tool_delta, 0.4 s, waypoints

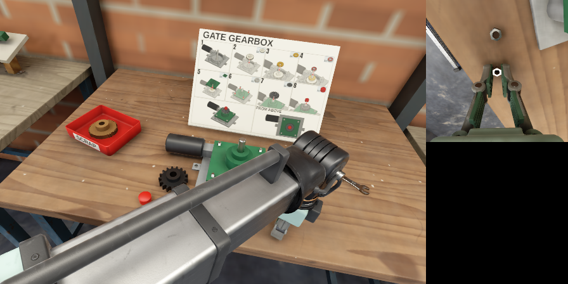R 181 495 264, 0 100 0, 49 0 87, 12. Base. Camera 512, 4 68 74, 100 -6 0

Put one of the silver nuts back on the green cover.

R510514469500500497488 B500500500
